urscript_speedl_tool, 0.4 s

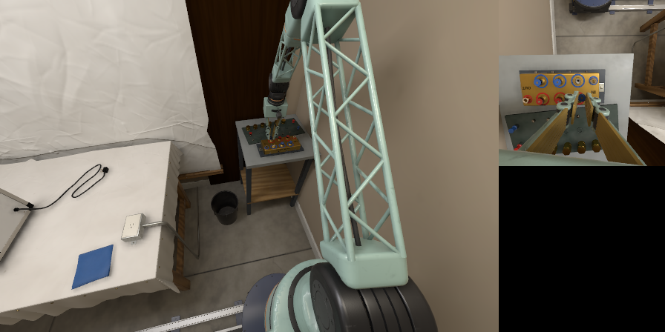R 138 747 877, -1 100 3, -100 -1 -5, 18. Camera 859, 0 77 64, 100 0 0

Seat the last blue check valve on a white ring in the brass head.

speedl(in_tool([0.075, -0.036, 0.029, 0.00, 0.00, 0.00]), a=5)
rq_move(236)
